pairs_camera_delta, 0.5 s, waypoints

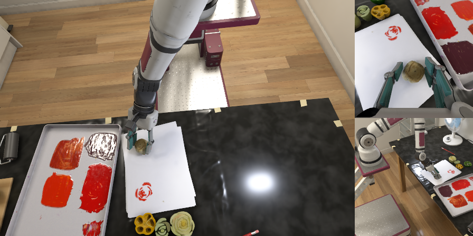R -130 97 648, -18 84 51, -92 -33 22, 52. Camera 1422, -6 -43 -90

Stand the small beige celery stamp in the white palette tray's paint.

position x=-3 y=-17 z=-35 rotation rx=-0.1 ry=+0.0 rz=+0.0 grip=-9
